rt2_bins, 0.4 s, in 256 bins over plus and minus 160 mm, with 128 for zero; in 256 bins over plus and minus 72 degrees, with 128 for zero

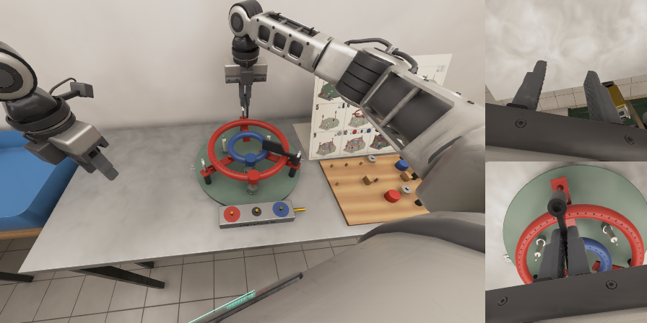R 572 -222 1012, 0 0 -100, -28 -96 0, 6. L 428 164 1031, 1 0 -100, -66 -75 0, 45. Base. Head -22 52. Camera 110 -28 1340, 58 -23 -78, -37 -93 0

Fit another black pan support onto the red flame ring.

0 129 128 122 128 128 128 255 128 128 128 128 128 128 151 128 128 128 128 128
